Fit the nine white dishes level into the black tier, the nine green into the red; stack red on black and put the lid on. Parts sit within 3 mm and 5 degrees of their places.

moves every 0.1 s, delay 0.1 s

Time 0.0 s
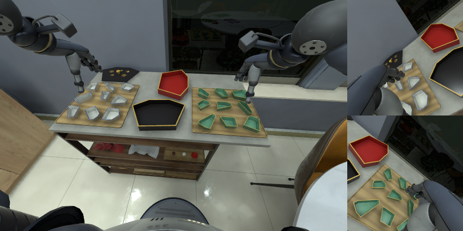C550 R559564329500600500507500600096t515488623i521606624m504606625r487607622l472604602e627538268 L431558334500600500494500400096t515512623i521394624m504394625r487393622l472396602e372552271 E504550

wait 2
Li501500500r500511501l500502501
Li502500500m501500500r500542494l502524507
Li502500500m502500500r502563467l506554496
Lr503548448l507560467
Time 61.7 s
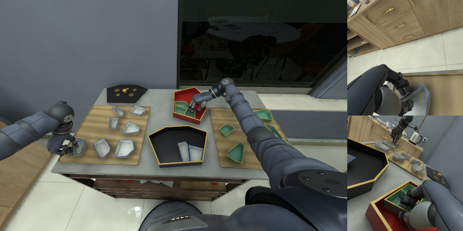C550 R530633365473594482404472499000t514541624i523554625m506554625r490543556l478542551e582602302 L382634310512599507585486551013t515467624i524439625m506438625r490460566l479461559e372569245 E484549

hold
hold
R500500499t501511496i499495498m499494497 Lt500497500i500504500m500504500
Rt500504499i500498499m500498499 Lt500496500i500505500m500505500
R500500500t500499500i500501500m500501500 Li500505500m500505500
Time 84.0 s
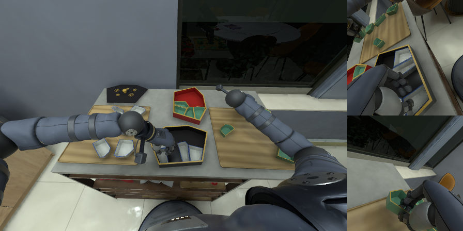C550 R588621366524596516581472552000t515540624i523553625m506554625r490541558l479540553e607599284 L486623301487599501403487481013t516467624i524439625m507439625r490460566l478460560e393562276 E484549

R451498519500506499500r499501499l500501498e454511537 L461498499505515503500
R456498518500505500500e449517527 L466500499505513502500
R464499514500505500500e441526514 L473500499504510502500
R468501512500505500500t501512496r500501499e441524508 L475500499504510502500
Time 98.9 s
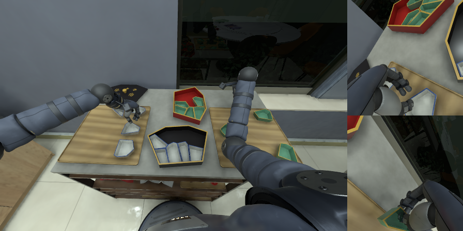C550 R594621382537592488505511599000t515539624i523552625m506552625r490542556l478542551e560613299 L448624344490598485448482417013t515467624i524439625m507439625r490460566l478461559e388565271 E484549

R483500512500484500500
R480499513500481500500
R480499512501481500500
R480500512501481501500
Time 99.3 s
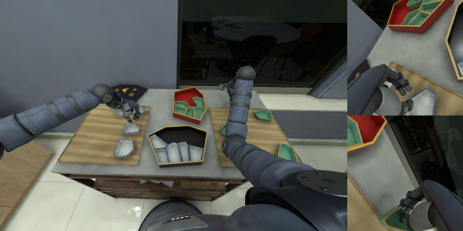C550 R586621387539592498479511597000t515539624i523552625m506552625r490542556l478542551e560612299 L448624344490598485448482417013t515467624i524439625m507439625r490460566l478461559e388565271 E484549

R481500512500482501500
R481499511500482500500
R480500510500481500500
R480500510500481500500
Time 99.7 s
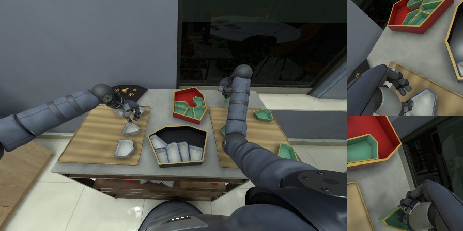C550 R577621393538592509452511587000t515539624i523552625m506552625r490542556l478542551e561610301 L448624344490598485448482417013t515467624i524439625m507439625r490460566l478461559e388565271 E484549

R480500509500481501500
R480500508500481501500
R480499508500482500500
R480499508500482500500
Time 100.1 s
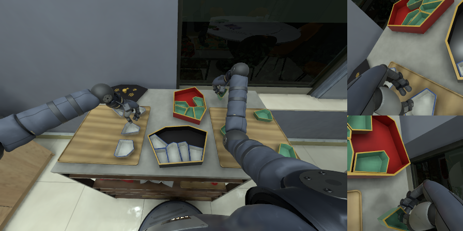C550 R568621397534592519430512570000t515539624i523552625m506552625r490542556l478542551e561607304 L448624344490598485448482417013t515467624i524439625m507439625r490460566l478461559e388565271 E484549

R480500508500481501500
R480500507501481501500
R479500506501481500500
R479499506500481500500
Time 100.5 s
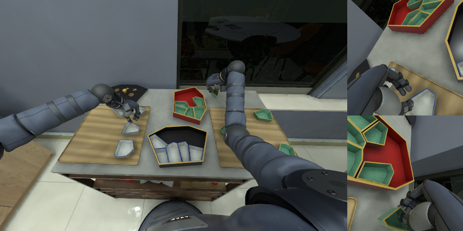C550 R559621401527592528413511547000t515539624i523552625m506552625r490542556l478542551e561603307 L448624344490598485448482417013t515467624i524439625m507439625r490460566l478461559e388565271 E484549

R480499506500482500500 L500500500500500499500
R480499505500482500500e494487510
R479500504500481501500
R478500504500481501500
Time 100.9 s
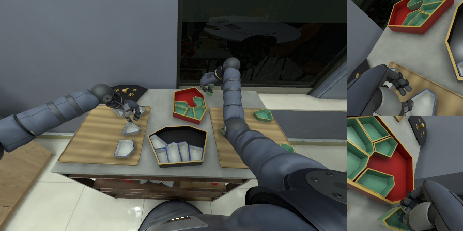C550 R549621403518592534403511521000t515539624i523552625m506552625r490542556l478542551e559598312 L448624344491598485447483417013t515467624i524439625m507439625r490460566l478461559e388565271 E484549

R479500504500481500500
R480499503500481500500
R480499503500482500500
R482499502500485500500t500513495m500494497r500501500
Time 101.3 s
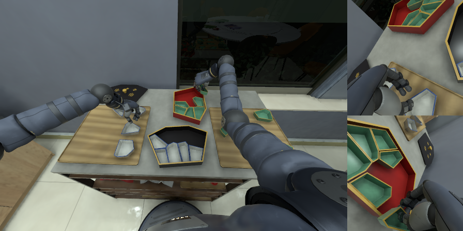C550 R540621405508592538401511492000t515539624i523552625m506552625r490542556l478542551e557590317 L448624344491598485447483417013t515467624i524439625m507439625r490460566l478461559e388565271 E484549

R486499501500488501500
R493500500
R499500500500498500500
hold
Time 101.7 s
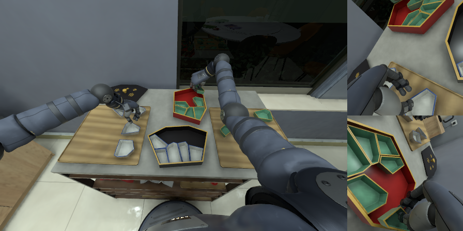C550 R536621405503592538402511481000t514539624i523552625m506552625r490543556l478542551e556586319 L448624344491598485447483417013t515467624i524439625m507439625r490460566l478461559e388565271 E484549

hold
R498505500501499503500 L500503499
R496511499501499505500 L500508499
R497516499500499504500 L500512499
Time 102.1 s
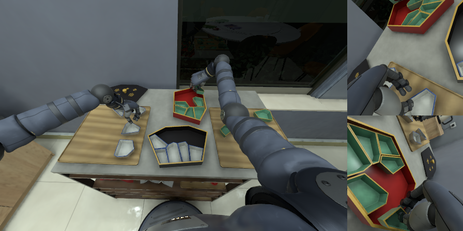C550 R535623405499592539402507480000t514539624i523552625m506552625r490543556l478542551e556587318 L448626344491598485447483417013t515467624i524439625m507439625r490460566l478461559e388566271 E484549

R499518500 L500513500
R500517500 L500514500
R501514499 L500513500
R501511499 L500510500
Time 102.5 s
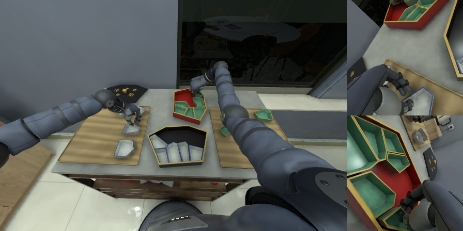C550 R535630405497592539402506479000t514539624i523552625m506552625r490543556l478542551e557588318 L448632344491598485447483417013t515467624i524439625m507439625r490460566l478461559e389569270 E484549

R501508500 L500508500
R501505501 L500506500
R501502500 L500503500
L500501500
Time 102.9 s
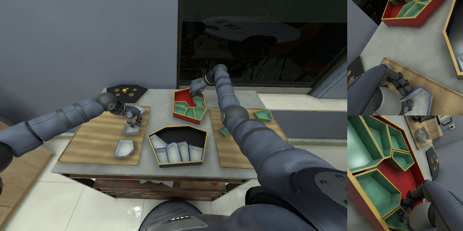C550 R535633405497592539402506480000t514539624i523552625m506552625r490543556l478542551e557588318 L448634344491598485447483417013t515467624i524439625m507439625r490460566l478461559e389570270 E484549

R500500500
Rt501509497i499495498m500496498 Lt500497500i500504500m500504500
R500500500t500503499i500498499m500499499 Lt500496500i500505500m500505500
Rt500499500i500501500m500501500 Li500505500m500505500
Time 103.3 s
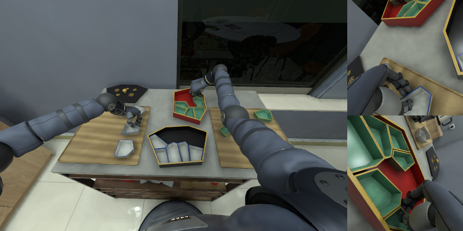C550 R535633405497592539402506480000t515538624i524552625m506552625r490543556l478542551e557588318 L448635344491598485447483417008t515465624i524442625m507442625r490460566l478461559e389570270 E484549

Rt500498500i500502500m500502500 Lt500496500i500505500m500505500
Rt500497500i500503500m500503500 Li500505500m500505500
Rt500496500i500504500m500504500 Lt500496500i500505500m500504500
Rt500496500i500507500m500507500r500499502l500498503 Lt500498499i499501499m500501499
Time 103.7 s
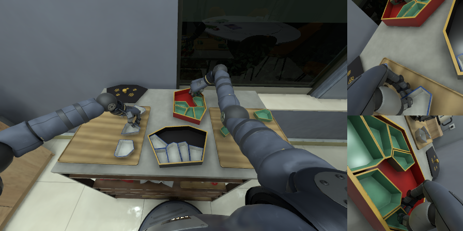C550 R535633405498592539402506480006t514535624i524556625m506556625r490543556l478542551e557588318 L448634344491598485447483417001t515463625i524447626m507447626r490460566l478461559e389570270 E484549

Rt500498500r500498506l500499503 Lt501492497i499503498m499503497r500499499l500499499
Rr500499504l501498506 Lt501487495i498505497m499506496r500500497l501500497
Rt501500500l501500504 Lt501487495r500500497l501499497
R500498500r500500502l500500503 L500498499i499506498r500500497
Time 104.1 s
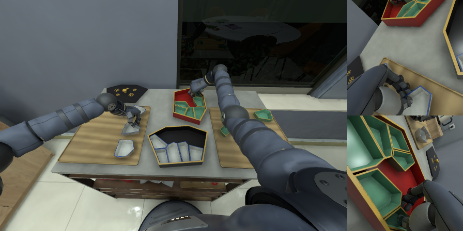C550 R535633405498592539402506480014t515533624i524561625m506561625r490541561l479540556e557588318 L448635344491598485447483417000t515461624i523447625m506447625r490460563l479461557e389570270 E484549

R500491500l500500502 L500489499r500500497l501500498
R500483499r500500502 L500479500500501500500r500500497l500500498e498486502
R503479497r500500502 L502472500r500500497l500500498
R506479494499501500500r500500502l501500501 L506472498499503501500
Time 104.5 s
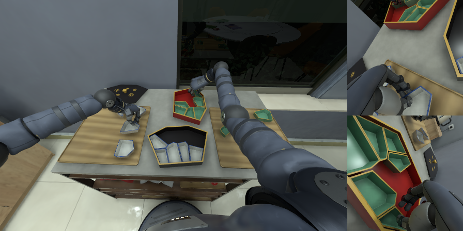C550 R536628405498592539402506479014t515533624i524561625m506561625r490541563l478540558e557588317 L448627344490599486447483417000t515461623i524447625m506447625r490460560l479460554e389566271 E484549

R515484486497502501500 L514481495499507500500r500499497l500499498
R523490478496503502500r500499501l500499501 L523491492500511500500
R531496470494504503500r500499501 L530498490500515500500
R536499465493504503500r500499501e516525483 L535499489500518500500r499499499l500499498
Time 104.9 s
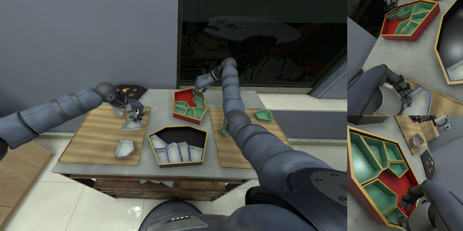C550 R545622396497594534401503484014t515533624i524561625m506561625r490540565l478539560e562596313 L457622341488598487434482427000t515461623i524447625m506447625r490459557l478459552e391565274 E484549

R538500463493504503500e518523482 L536500488499518500500
R538501463493504504500e528520479 L536500487499518500500
R538500463493505504500e539516476 L536500488500518500500r500498499
R538500463493505503500e545512473 L536500488500518500500
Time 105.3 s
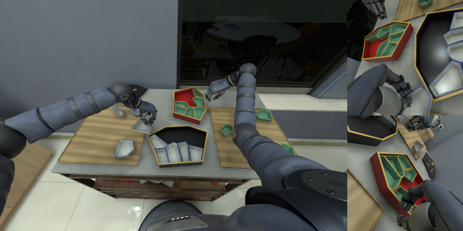C550 R561622379494597525401496491014t515533624i524561625m506561625r490540566l478539560e574605303 L473622336484598490417482448000t515461623i524447625m506447625r490458556l478458551e399566279 E484549

R538500463493504504500e547507471 L536499488500518500500
R538501463493504504500e548502469 L535500488500518499500
R538500464493504504500e548498466 L535500488500518499500
R538500463493504505500e547494464 L534500488500517500500
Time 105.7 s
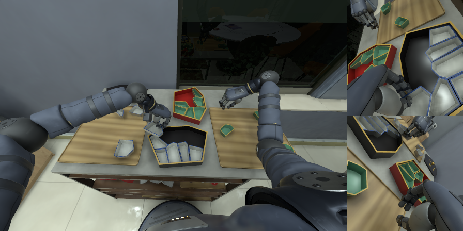C550 R578623363490598516400491497014t515533624i524561625m506562625r490540566l478539560e595607289 L489622331483598495405482473000t515461623i524447625m506447625r490457556l478458551e408567285 E484549

R538500463493505505500e546489462 L530500490500515500500
R538500463493505505500e543485461 L523500492500511500500
R538500463493504505500e540481461 L512500495500506500500
R538500463494504505500e536477461
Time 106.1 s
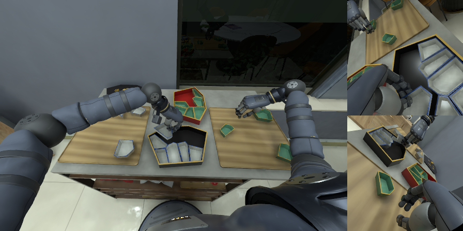C550 R594623346484598507402483506014t515533624i524561625m506561625r490540566l478539560e613601272 L499622328482598498402482489000t515461623i524447625m506447625r490457556l478458551e416568288 E484549

R537499464494505504500e532475462
R537500464494505504500e526476465
R538501463494504505500e519480469
R538500463494504505500e516479472
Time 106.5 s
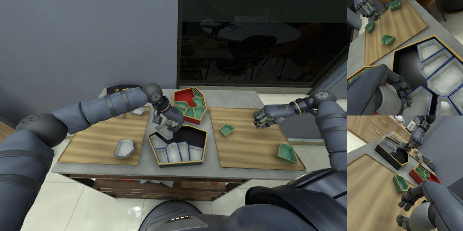C550 R611622330477597500404477514014t515533624i524561625m506561625r490540566l478539560e625591256 L499622328482598498402482489000t515461623i524447625m506447625r490457556l478458551e416568288 E484549

R537500463494504505500e513480475
R537501463494504505500e511480478
R538501463494504505500e510479481 L500500500
R537501464494504505500e507483486
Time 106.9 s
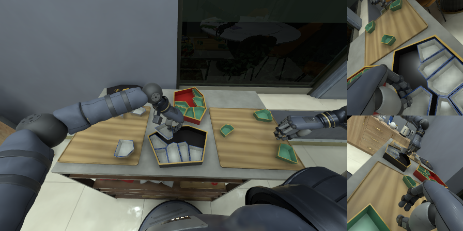C550 R627622314469595494407471523014t515533624i524561625m506562625r490540566l478539560e630582246 L499622328482598498402482489000t515461623i524447625m506447625r490457556l478458551e416568288 E484549

R531504469495503504500e505485491
R524507476496502503500e504489497
R513506486e502495499
hold
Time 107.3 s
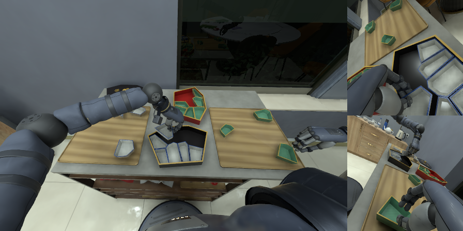C550 R637624303464593491410468528014t515533624i524561625m506561625r490540566l478539560e632577244 L499622328482598498402482489000t515461623i524447625m506447625r490457556l478458551e416568288 E484549

R500500499
hold
R499499501501501499500 L500500500
R494496509506502496500 L500505500
R489493516510505492500 L500512500499500501500
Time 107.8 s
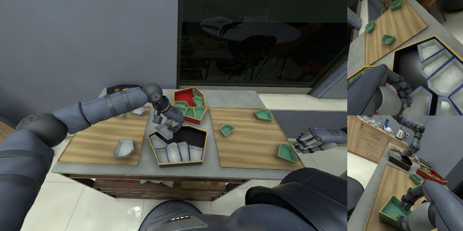C550 R637624304465593492409469528014t515533624i524561625m506561625r490540566l478539560e632578242 L499622328482598498402482489000t515461623i524447625m506447625r490457556l478458551e416568288 E484549

R487491520506510492500 L500517500
R487490522499515494500 L500519500
R487490523496518495500 L500517500
R487491522495518496500 L499514500
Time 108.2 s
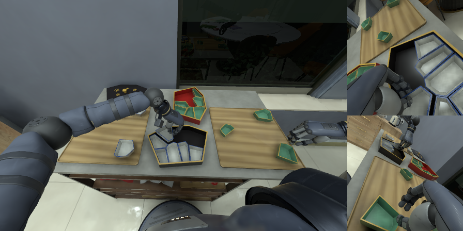C550 R632620314476597501412477542014t515533624i524561625m506561625r490540566l478539560e631580237 L499630328481598497402481489000t515461623i524447625m506447625r490457556l478458551e418572288 E484549

R487491522495518496500e498505499 L499511500e500503499
R487491522495518496500 L499508500e500502499
R487490523495517496500 L499505500e499501499
R488491521495516496500 L499503500t501491497i498505498m500504498
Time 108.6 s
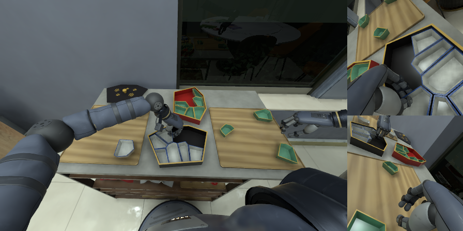C550 R627616323482598499426487566014t515533624i524561625m506561625r490540566l478539560e631580237 L498634328481598497402481489000t515461623i524447625m506447625r490457556l478458551e418574287 E484549

R492495513498510497500 Lt500497499i499502499m500501499
R497498504500504499500 Lt500501500i500499500m500499500
Lt500502500i501498500m500498500
Lt500503500i501497500m500497500
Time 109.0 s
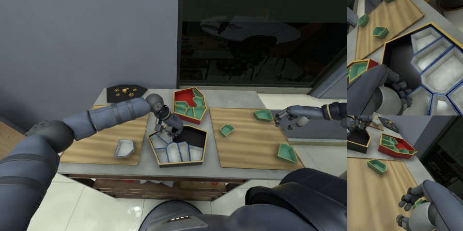C550 R624614328485599498434492575014t515533624i524561625m506561625r490540566l478539560e631579237 L498635328481598497402481489001t515462624i524446625m507446625r490457556l478458551e418574287 E484549

Lt500504500i500496500m500496500
Lt500504500i500494500m500494500r500502504l500501504
Ll500501503
Lr500502506l501502505
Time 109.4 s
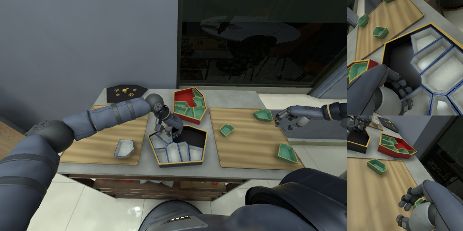C550 R624614328485599498434492575014t515533624i524561625m506561625r490540566l478539560e631579237 L498635328481598497402481489011t515467624i524441625m507440625r490458558l478459553e418574287 E484549

Ll500501502
R500500499 L500499500t500500501r500500504l500500502
R501501498499504498500 L500492499m500500501r500500502l500500502
R502503496498509496500e496508491 L500484500r500500502
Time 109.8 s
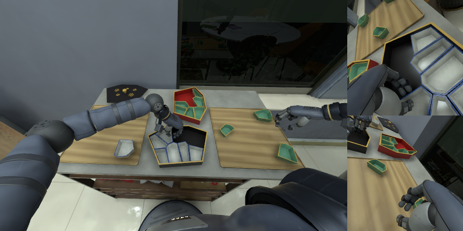C550 R624615328486599498435492575014t515533624i524561625m506561625r490540566l478539560e631579237 L498634328481598497402481489013t515468624i524439625m507439625r490459563l478460556e418573287 E484549

R503505494497513496500e493514488 L497478501500499500500r500500502l501500502
R504505493497515496500e494511487 L492477504500497499500
R504505493496516495500e494510488 L481481510501493499500l500500501
R503506493496516495500e493512490 L471486517502490500500l500500501
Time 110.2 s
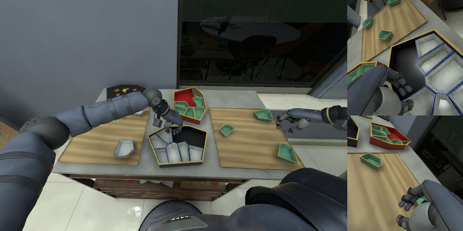C550 R626617325491600496451500587014t515533624i524561625m506561625r490540566l478539560e628584232 L496625330482598497403482486013t515467625i524439625m507439626r490459566l479460558e413568287 E484549

R503506493496516496500e494508491 L461492522503487500500
R504506493495516496500 L456497525504484500500
R504505493495515496500 L454500527504483500500l501501501
R504506493495515496500e497505495 L453501527504483500500
